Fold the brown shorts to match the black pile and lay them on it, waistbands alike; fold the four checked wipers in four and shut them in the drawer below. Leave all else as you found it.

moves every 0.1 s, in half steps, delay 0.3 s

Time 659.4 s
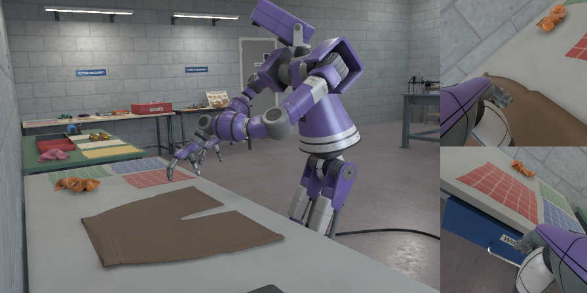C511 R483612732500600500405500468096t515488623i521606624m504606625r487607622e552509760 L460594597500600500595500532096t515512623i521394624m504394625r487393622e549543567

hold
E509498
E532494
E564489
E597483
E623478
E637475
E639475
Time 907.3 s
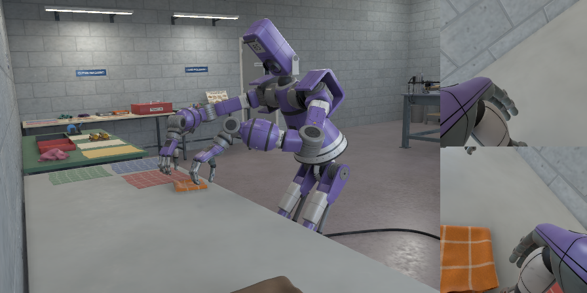C511 R441599641505599509449510415041t514519625i521575625m504575626r487576622e483544724 L477594572493600499589507546043t515482624i521424626m504425625r487424622e576561573

R480498466497536505500 L456514510500498496500
R478498465495536504500 L457512508500498496500t500499500r500501500
R480500466495532504500 L460510510500498496500
R482500470496528503500 L467508509500498496500
R487500474498522503500 L476508507
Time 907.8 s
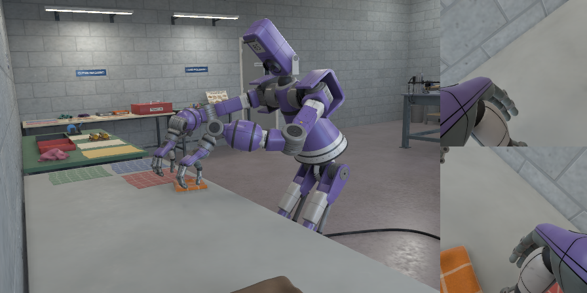C511 R435599632504600504423505436041t514519625i521575625m504575626r487576622e483544715 L465597575499600500588501548042t515482624i521425626m504425625r487424622e562560580

R490500481498516503500 L482506504501500498500
hold
R498500499
hold
hold
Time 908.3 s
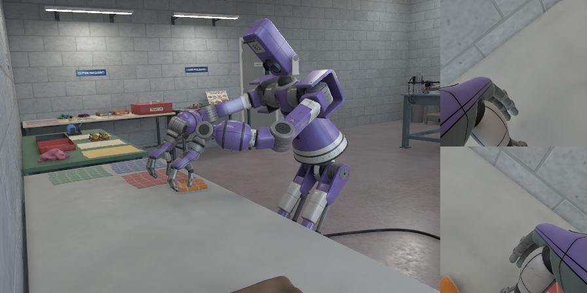C511 R432599626502600501413502451041t514519625i521575625m504575626r487576622e484545706 L459599577502600501587498549042t515482624i521425626m504425625r487424622e555557585

hold
B501497500
B501494500
B502490500
B503485500
B504481500
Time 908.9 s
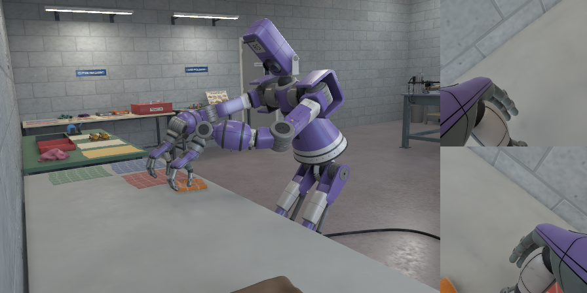C511 R431599627502600501413502451041t515519625i521575625m504575626r487576622e483545707 L459599577502600501587498549042t515482624i521425626m504425625r487424622e554558586

B505478500
B506475499
B506473499
B506470500
B507468500
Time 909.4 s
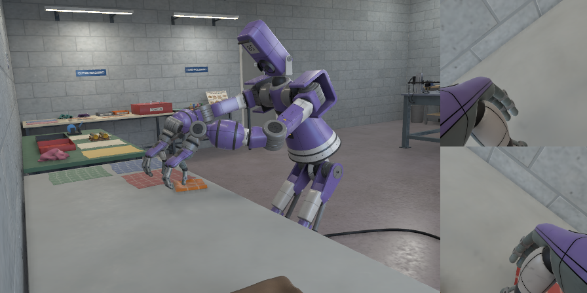C511 R424599635502600501413502451041t515519625i521575625m504575626r487576622e476545716 L451599586502600500587498548042t515482624i521425626m504425625r487424622e547558594

B507466500
B508464499
B508463499
B508462500
B508461500
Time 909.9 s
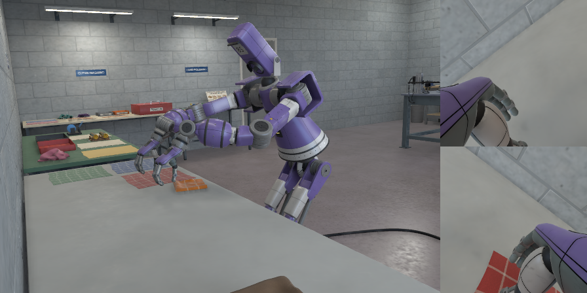C511 R412599649502600501413502451041t514519625i521575625m504575626r487576622e464545730 L439599600502600500588498548042t515482624i521425626m504425625r487424622e535558608

B508462499
B508462499
B508464500
B508465500
B507467500
